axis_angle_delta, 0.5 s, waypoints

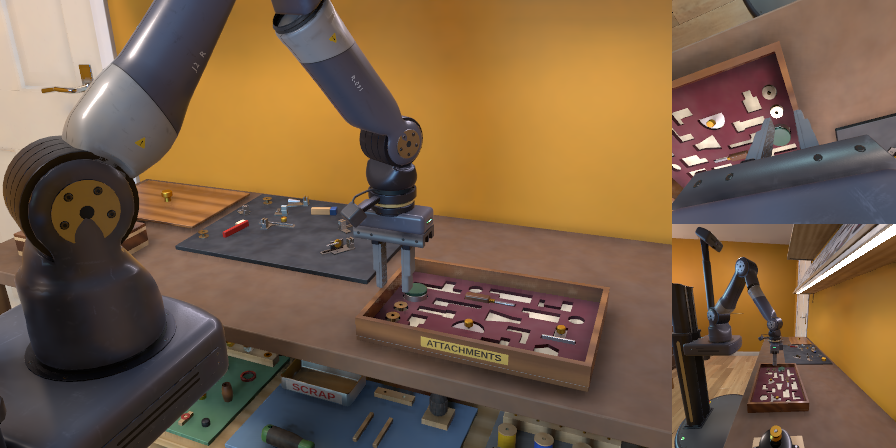R 441 -204 57, 0 0 -100, 2 100 0, 31. Base. Camera -373 -537 515, 82 43 -38, 44 -89 -6

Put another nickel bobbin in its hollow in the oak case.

position: 5.6 19.6 0.7
base: 0.0 0.0 0.0
